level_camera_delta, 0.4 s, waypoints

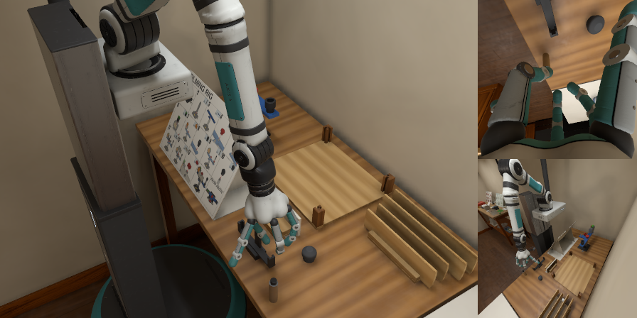R 55 860 724, 19 96 -19, 76 -27 -59, 36, tips 0 -26 147, 111 -36 131, 15 21 147, -15 21 147, -112 -36 130. Base. Camera 1024, -2 64 77, 100 4 0

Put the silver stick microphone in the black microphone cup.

R490517458512508511501t500500500i503499497m500500500r499500500l498499498 B500500500
